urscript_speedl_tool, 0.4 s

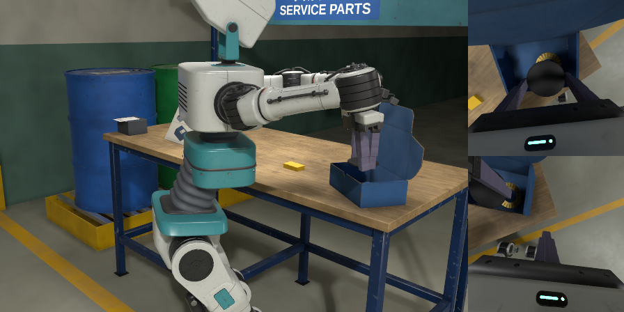R 372 379 1297, 17 99 5, 27 0 -96, 0. L 423 417 1490, 0 100 0, 23 0 -97, 99. Base. Camera 542, 0 26 96, 100 -1 0

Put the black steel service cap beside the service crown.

speedl(in_tool([0.000, 0.000, 0.000, 0.00, 0.00, 0.00]), a=5) # right
rq_move(249) # right
speedl(in_tool([0.017, 0.021, 0.170, 0.00, 0.00, 0.02]), a=5) # left
rq_move(78) # left
set_base([0.000, 0.000, 0.000])
